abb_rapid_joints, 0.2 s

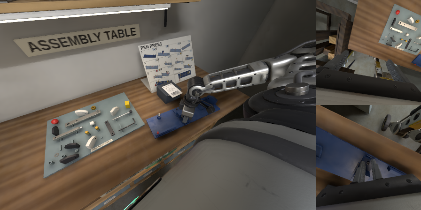R joints 57 92 -88 130 -111 66 -167, 262 -357 887, 0 0 -100, -49 87 0, 19. L joints -26 134 36 81 128 -97 17, 437 363 1250, 0 0 -100, 0 -100 0, 110. Torso joints 474. Base. Head -38 48. Camera 102 -49 1345, 53 -41 -74, -62 -79 0
T_ROB_R: MoveAbsJ [56.7,91.7,-88.5,130.1,-111.0,65.8,-166.5], vmax, fine, tool0;
T_ROB_R: g_MoveTo 18.5;
T_ROB_L: MoveAbsJ [-26.5,133.6,36.3,80.8,127.6,-97.0,16.8], vmax, fine, tool0;
T_ROB_L: g_MoveTo 110.0;
Set_torso [473.7];
Set_base [0.0,0.0,0.0];
Set_head [-38.1,48.0];

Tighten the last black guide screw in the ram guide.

T_ROB_R: MoveAbsJ [56.7,91.7,-88.5,130.1,-111.1,65.8,-166.3], vmax, fine, tool0;
